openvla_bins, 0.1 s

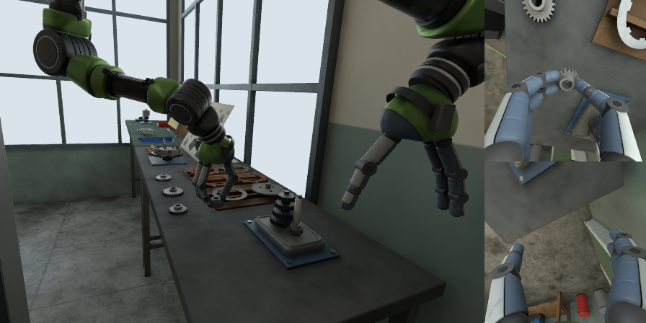R 218 54 378, -6 97 24, 100 4 8, 126, tips 0 -75 146, 12 74 147, -12 74 147. L -66 86 671, -6 97 24, 80 -10 59, 23, tips 0 22 145, 12 -18 147, -12 -18 146. Base. Camera 319, 6 -97 -24

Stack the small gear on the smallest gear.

128 128 128 128 128 128 255 128 128 128 128 128 128 128 128 128 140 118 120 128 124 127 16 128 127 128 128 129 128 128 129 128 128 128 128
